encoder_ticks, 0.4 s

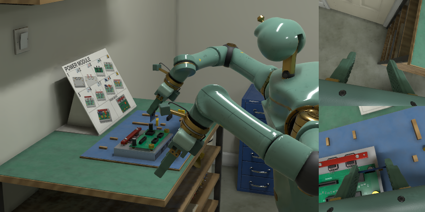R joints 133 64 -106 123 -140 97 48, 572 -316 129, 54 -16 -83, -29 -96 0, 49. L joints 121 82 -79 126 -122 96 4, 517 349 182, 54 -11 -83, -21 -98 -1, 60. Torso joints 161. Camera 491 1568 702, 3 -96 -29, -100 -3 1
3557,2775,840,3447,451,3150,2591,49,3425,2985,1149,3478,662,3143,2088,60,161

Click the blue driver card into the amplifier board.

3523,2575,880,3385,444,3203,2697,40,3425,2985,1149,3478,663,3142,2088,60,161
